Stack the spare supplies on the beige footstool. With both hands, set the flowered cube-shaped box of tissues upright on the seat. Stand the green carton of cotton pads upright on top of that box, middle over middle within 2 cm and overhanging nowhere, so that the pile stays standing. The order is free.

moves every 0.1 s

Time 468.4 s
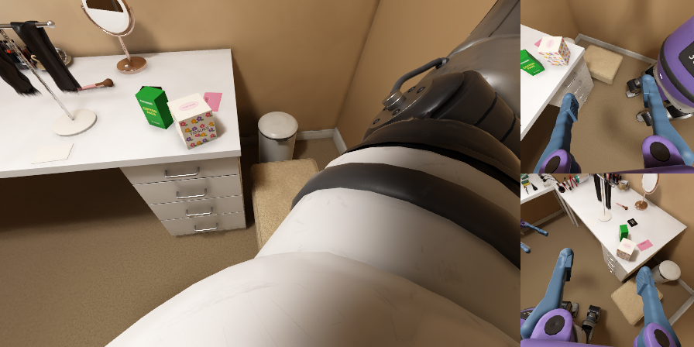C553 R493506343431563536561524575100e594515346 L413557295565563541565480427100e384561202

hold
R500501500 L500501500
R500505500e500505500 L500505500e500505500
R500511500e500511500 L500511500e500511500
R500516500e500516499 L500516500e500516500
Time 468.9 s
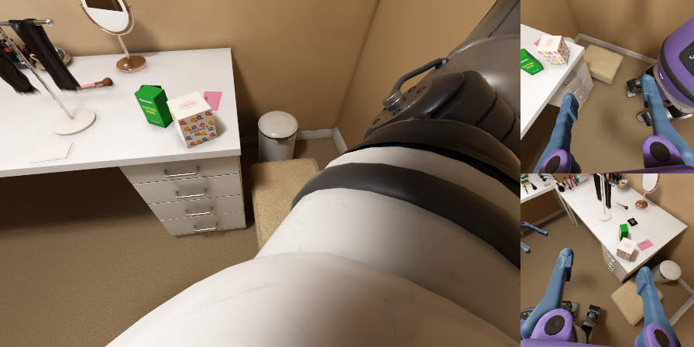C553 R493506343431563536561524575100e594516346 L413558295565563541565480427100e384561202

R500520500e500520500 L500520500e500520500
R500524500e499524501 L500523500e500522499
R500526500e499526502 L500526500e501524499
R500523500e499523501 L500524500e501522500
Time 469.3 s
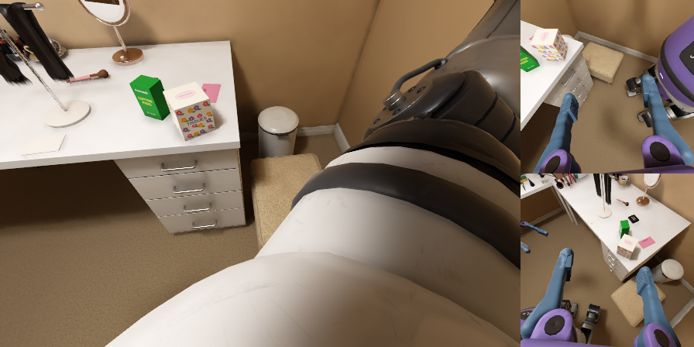C553 R493507343431563536561524575100e594517347 L413559295565563541565480427100e384561201

R500520500e500520500 L500520500e500520500
R500520500e500520500 L500519500e500520500
R500521500e500521500 L500521500e500520500
R500520500e500520500 L500520500e500520500
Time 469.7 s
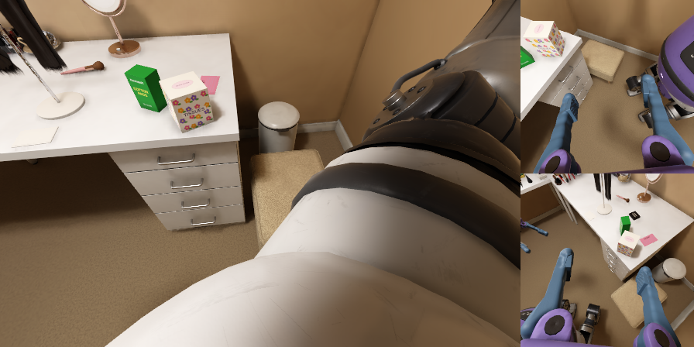C553 R493508343431563536561524575100e594517347 L413559295565563541565480427100e384562201

R500520500e500520500 L500520500e500520500
R500519500e500519499 L500519500e500520500
R500520500e501520499 L500520500e500521500
R500521500e500521500 L500521500e500521500
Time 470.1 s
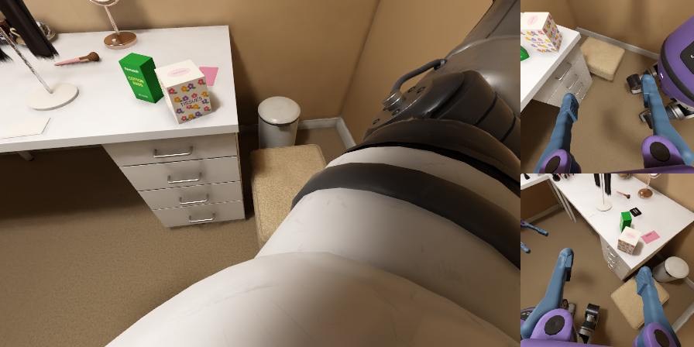C553 R493507343431563536561524575100e594517347 L413559295565563541565480427100e384561201

R500521500e500521500 L500521500e500521500
R500522500e500522500 L500522500e500521500
R500521500e500521500 L500521500e500521500
R500520500e500520500 L500520500e500520500
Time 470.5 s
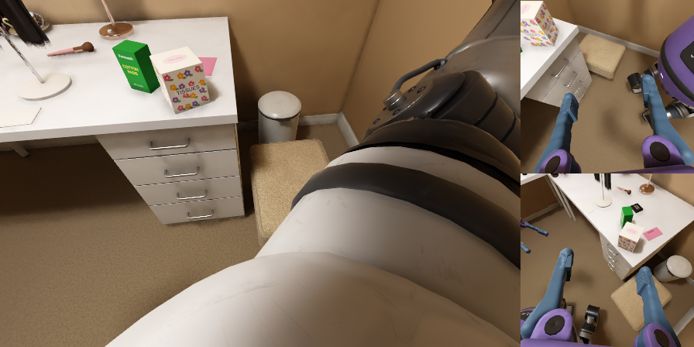C553 R493508343431563536561524575100e594517347 L413559295565563541565480427100e384561201

R500519500e500519500 L500520500e500520500
R500520500e500520500 L500520500e500520500
R500521500e500520500 L500520500e500520500
R500519500e501519499 L500518500e500519500
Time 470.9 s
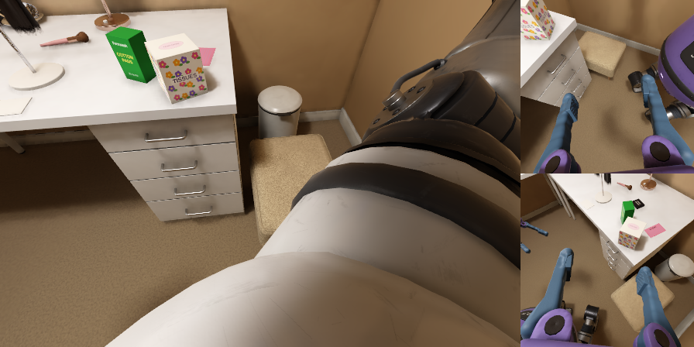C553 R493508343431563536561524575100e594517347 L413559295565563541565480427100e384562201

R500514500e501514497 L500515500e499518501
R500509500e501509497 L500509500e499513502
R500504500e502504498 L500504500
Re500501500
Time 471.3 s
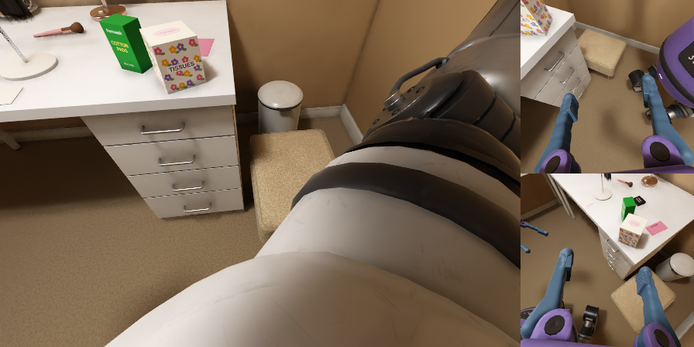C553 R493505343431563536561524575100e594515346 L413557295565563541565480427100e384560202

hold
hold
hold
R500507502499499499460
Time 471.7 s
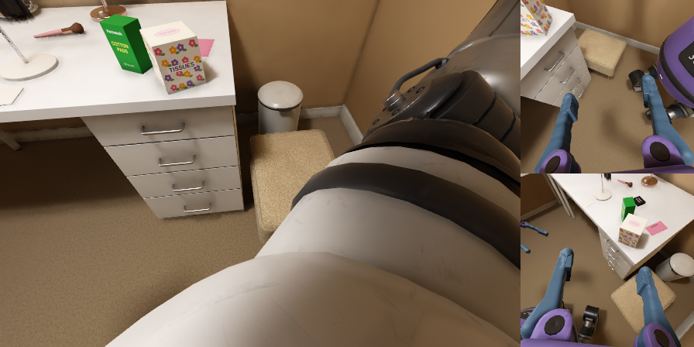C553 R493505343431563536561524575100e594515346 L413557295565563541565480427100e384561202

R500515504498498497460
R500526508496497495460
R500536510495495493460
R499546514494494492460
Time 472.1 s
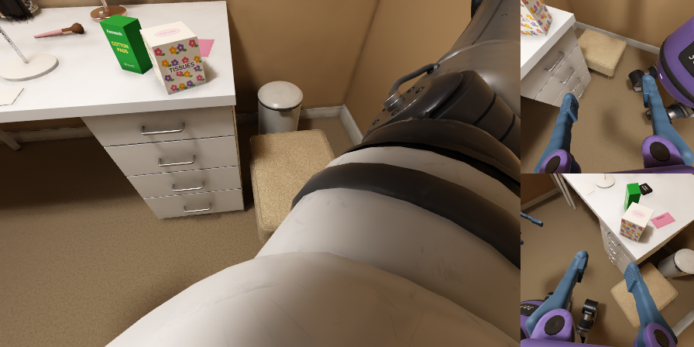C553 R493516346434569529559524577060e591525351 L413557295565563541565480427100e384561202

R500552516493493491460 L500500500
R500554516492493490465
R500554516492493489500
R500553515493493489500e492539496
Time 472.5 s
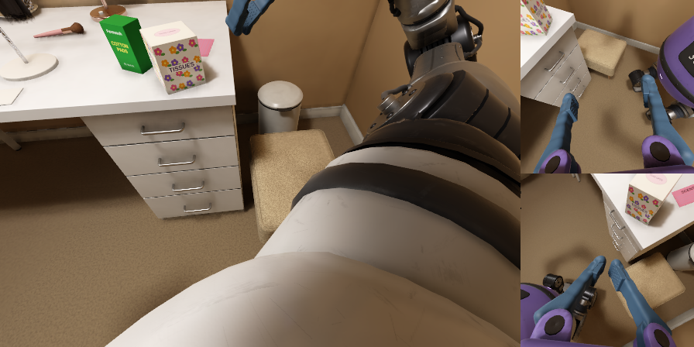C553 R493539353443581513554525581007e581551356 L413557295565563541565480427100e384561202

R500553515493493489500e505524491
R501553516493493489500e507516491
R501553516493493490500e505514492
R503552515494493490500
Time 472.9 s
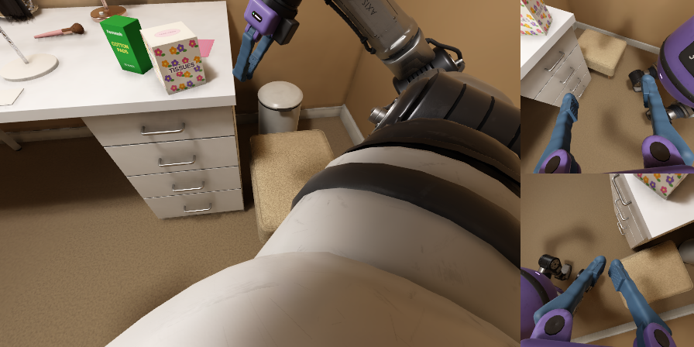C553 R493563360455589497548527583007e582560353 L413558295565563541565480427100e384561202

R508550513495493490500
R516547509496493491500e510509490
R524544505498493491500e516507486
R532541501501493492500e518513480
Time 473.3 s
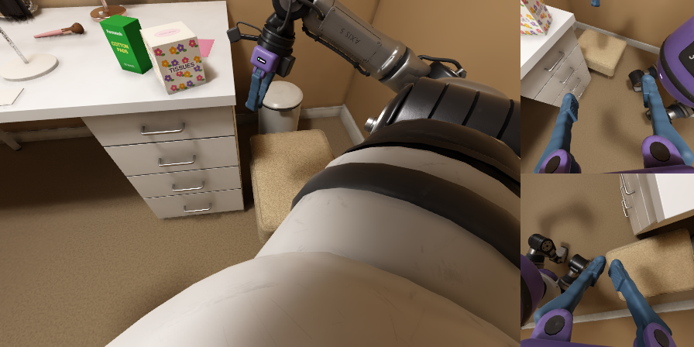C553 R500585364469594487542525587007e586565348 L413558295565563541565480427100e384561202

R538539499502493492500e523512475
R541538498502493492500e526506473
R541537497502493492500e525503473
R541537497503493492500e521507471
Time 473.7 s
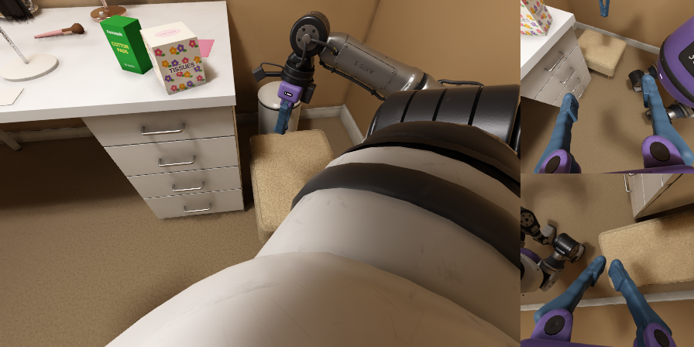C553 R517602364482597487535519592007e597569336 L413557295565563541565480427100e384561202

R541537497503492492500e518509470
R542538497502492492500e517507470
R542538498502493492500
R541537497502493492500
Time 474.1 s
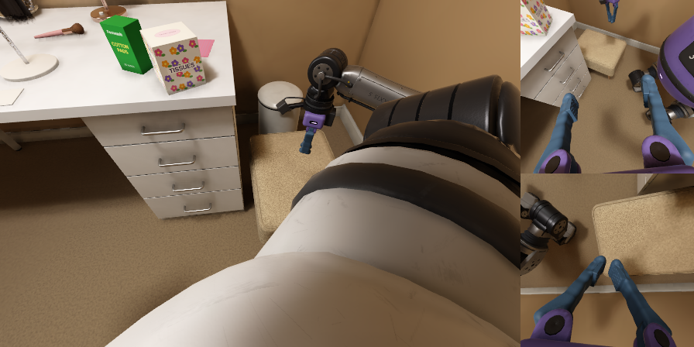C553 R536618362494599489526512596007e604572323 L413558295565563541565480427100e384561202

R541537497503493492500e512504473
R541537498503493492500e510504473
R541537498502493493500
R542538497502493493500
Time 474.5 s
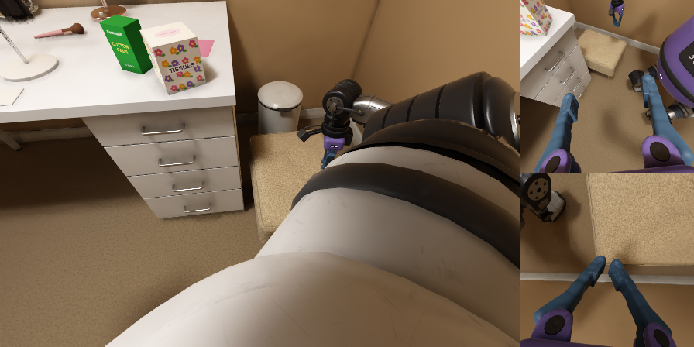C553 R554635361506600492517507598007e609573312 L413558295565563541565480427100e384561202

R542538497503493492500e505506476
R541537498503492492500e502509477
R540537497502492492500
R541537497502493492500
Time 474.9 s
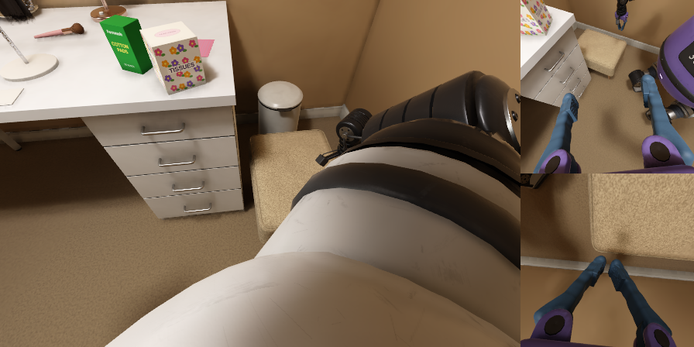C553 R572652360518598497505502600007e611574303 L413557295565563541565480427100e384561202

R541537498503493493500
R541537498503493493500
R540536498503493493500
R537532498502493493500
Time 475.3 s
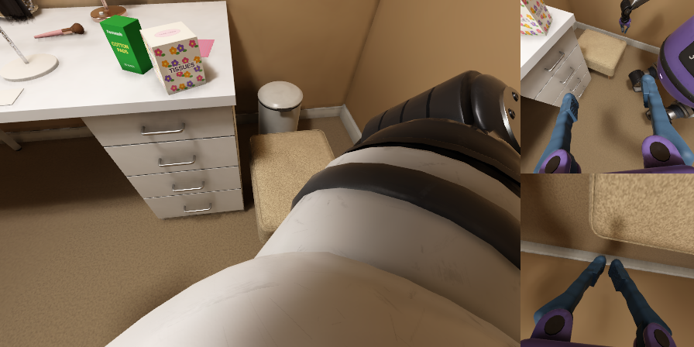C553 R591668359529596503495498600007e612574300 L413558295565563541565480427100e384561202

R531527498502494494500e497507496
R521519499502496496500
R513511499501498498500
R506505500
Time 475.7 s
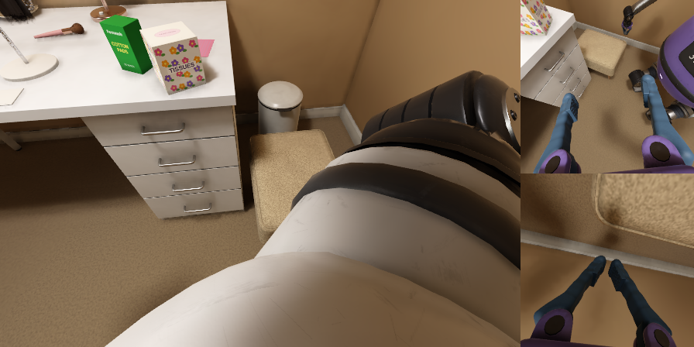C553 R601677359535594507488497599007e611576299 L413557295565563541565480427100e384561202

R502502500
hold
hold
R501506500
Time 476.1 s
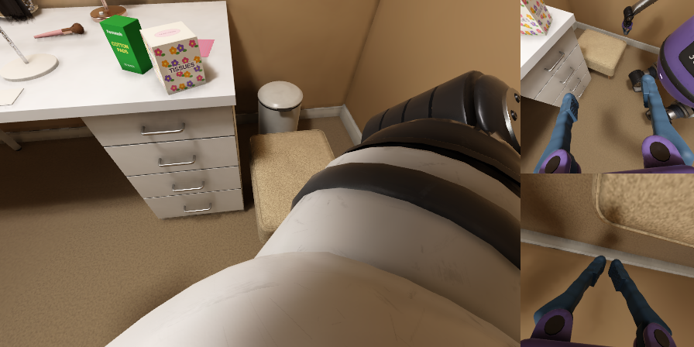C553 R602678359535593507488497599007e611576299 L413557295565563541565480427100e384561202

R501513500
R502520500501500500500
R502524500
R500522499
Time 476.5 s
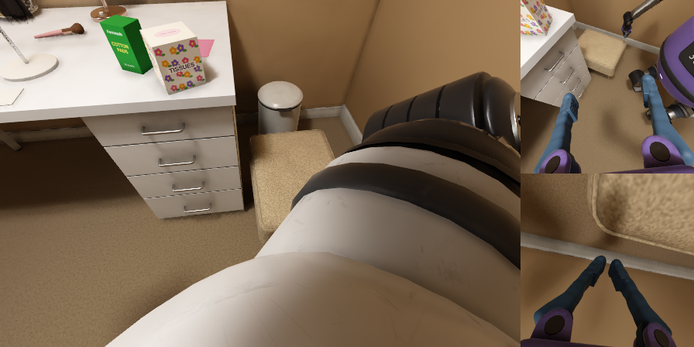C553 R602687359535593508488496599007e608581300 L413557295565563541565480427100e384561202

R496517497501501501500
R492511495501502502500
R488506493500502503500
R486503493500502503500e497506493
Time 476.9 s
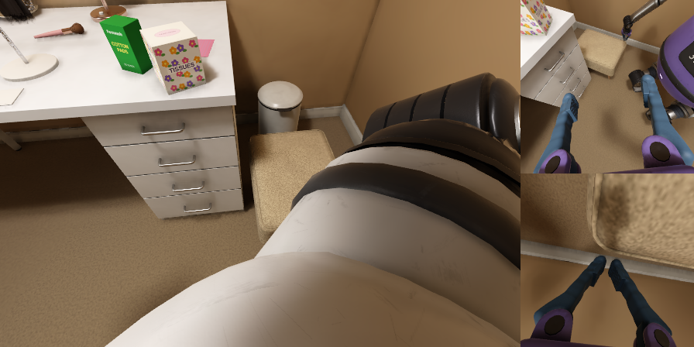C553 R599691357533594508490495599007e605584299 L413557295565563541565480427100e384561202

R485503492500503503500
R479505490500503505500
R475505490500504505500
R472505490500505505500
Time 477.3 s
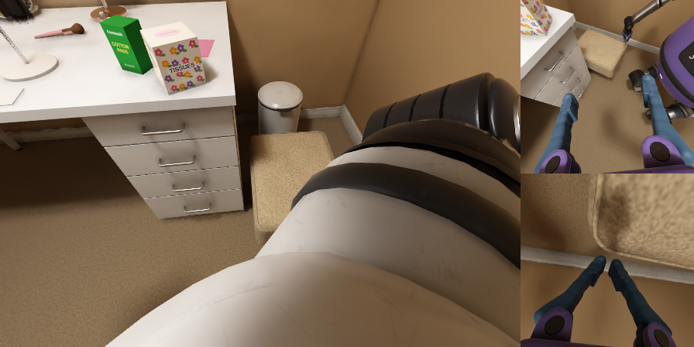C553 R595691352530595505495496600007e605585296 L413558295565563541565480427100e384561202

R470505490501505505500
R469507490501506505500
R469506490501506505500
R469507489501507505500
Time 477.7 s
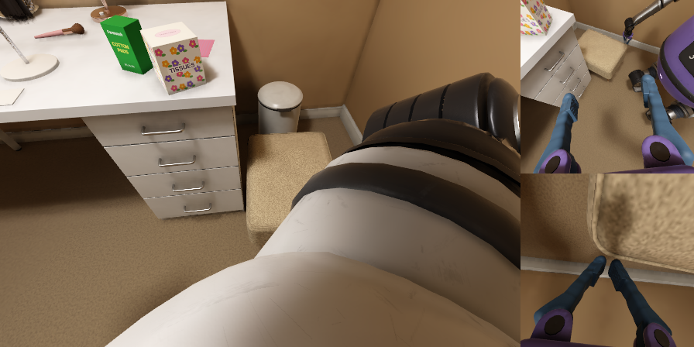C553 R588691348525597503501497600007e605586293 L413558295565563541565480427100e384561202

R470508489501507504500e489514488
R474508491501506503500
R479506494
R487504498502503501500
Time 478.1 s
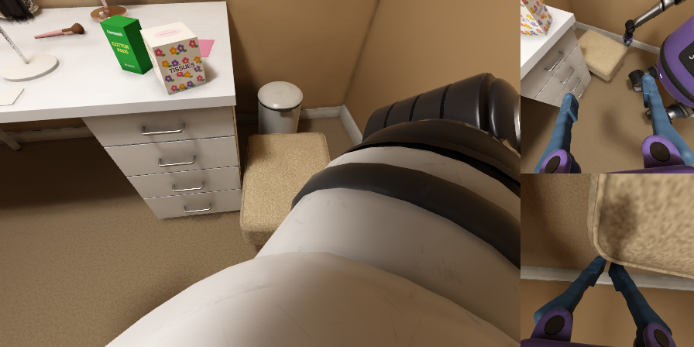C553 R582693343521598501505497600008e603588289 L413558295565563541565480427100e384561202

R496498502
R502491502
R506483502
R503475501
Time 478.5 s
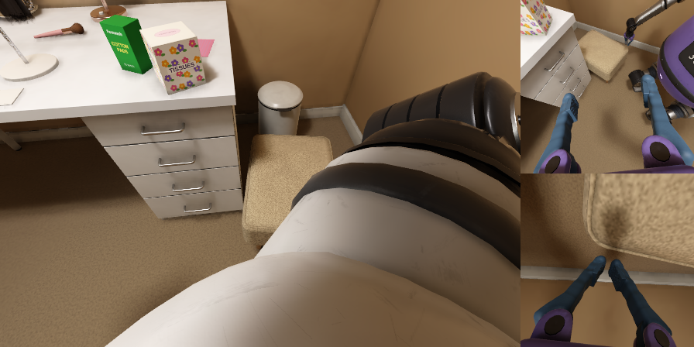C553 R584688343521598503507496600007e605586288 L413557295565563541565480427100e384561202

R496469502
R496473501
R498482500
R499490500e502498498
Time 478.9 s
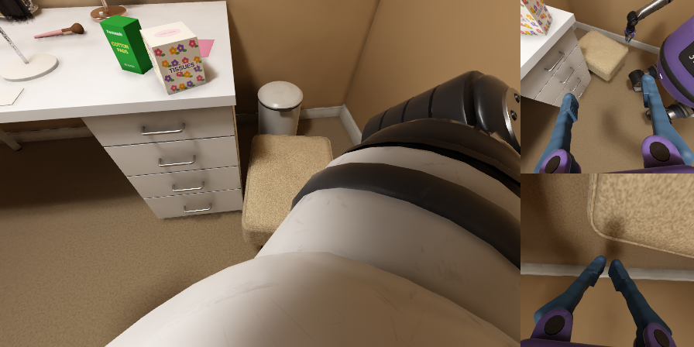C553 R582678343521598503508495600007e609580287 L413557295565563541565480427100e384561202

hold
hold
hold
R497497504500499499540 L500501503500500500460
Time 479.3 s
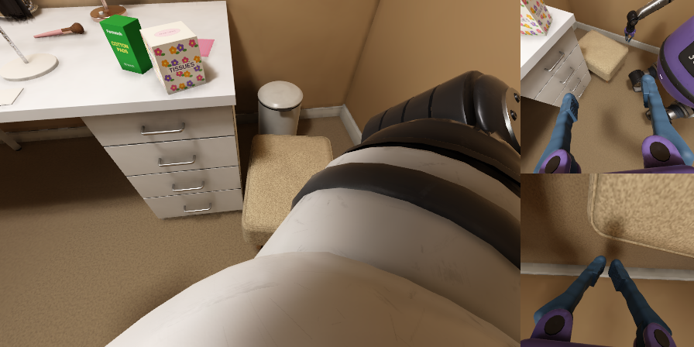C553 R582677343521598503508496600007e609580286 L413557295565563541565480427100e384561202

R491493508500497498540 L501501506500499501460
R484487515500494497540 L503502511500498502460
R478482520500492496535 L504502515501497502460
R471477526500490495500 L504503519501496502460
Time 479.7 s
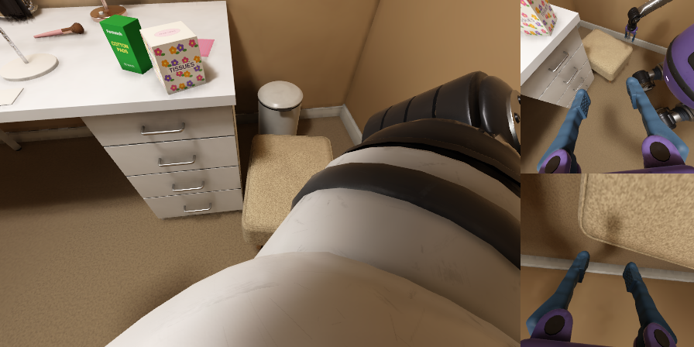C553 R574671351526597505497495600056e609581293 L414558300562565544568482429060e385560205

R467475529500488494500e489506536 L504504521501496503460
R466474531501487493500e486506538 L505504523501496503460
R466473531501488494500e484504540 L505504523501496503465
R466472531500488494500e484496548 L505504523501496503500
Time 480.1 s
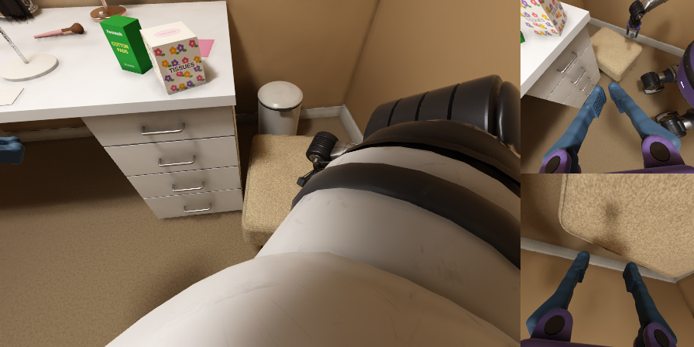C553 R559659364533594512478495598056e603583310 L417560310557567548573486433007e386559211

R465473531500487494500e483487554 L505503522501496503500
R465473531500487494500e479481556 L505503522501495503500
R466473531500488494500e476480552 L505503522501495504500
R466473531500488494500e473484545 L505504523501496504500
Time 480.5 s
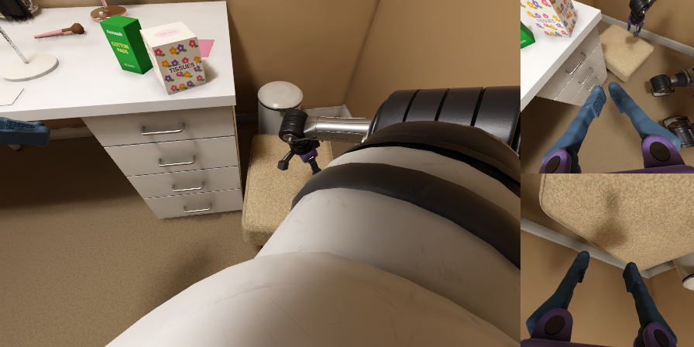C553 R544647378540590519459498591056e594576334 L419561320550569552578491438007e389557218

R466472530500488495500e472487537 L504504522502496503500
R466470528500490498500e476490527 L503503521502496503500
R466468526501491502500e481487522 L503502519502496503500
R467466523501493507500e488486517 L502501518503496503500
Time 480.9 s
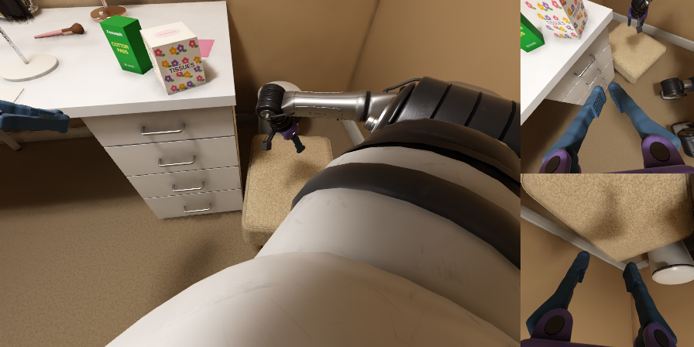C553 R529634390537589526446498584056e583571347 L420563329544570557581496442007e391556224

R468462520500495511500e493489511 L501501516505497503500
R468460519500496514500e495492508 L500501515505497503500
R468460518500496515500e495493507 L500501515505497503500
R468460518500496515500e492495507 L499500515505497503500
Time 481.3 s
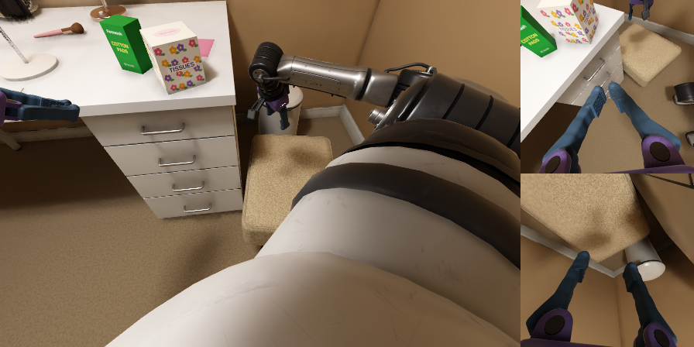C553 R515616398517595528442487581056e580567351 L421563336538567564584504446007e393556227

R469460518500497515500e490497507 L499500514505497503500
R469460517500497515500e488500507 L500501515505497503500
R468460517500496515500e485502507 L500501515504497503500
R468459517500496515500 L499501515504497503500
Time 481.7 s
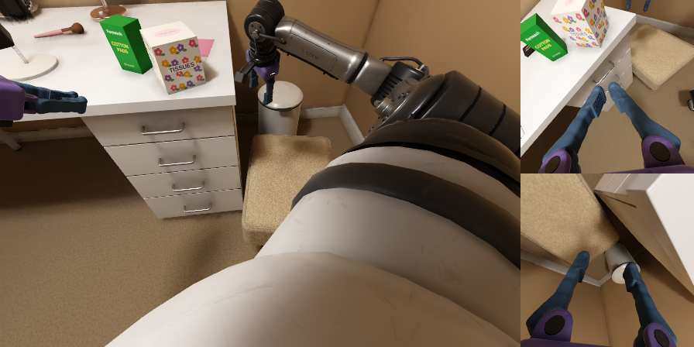C553 R501598406493596527443474578056e574567355 L420563343532564570586511450007e395556229

R469459518500497515500 L499500514505497503500
R469459517500497515500 L500500514505497503500
R468459517500497515500 L500501515505497503500
R468459517501497515500e473500509 L499501515505497502500
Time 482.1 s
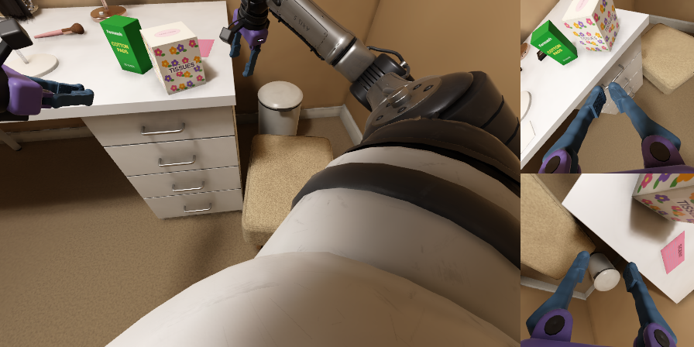C553 R487580413471592526447462575056e564566359 L420564349526560575587519455007e397556232

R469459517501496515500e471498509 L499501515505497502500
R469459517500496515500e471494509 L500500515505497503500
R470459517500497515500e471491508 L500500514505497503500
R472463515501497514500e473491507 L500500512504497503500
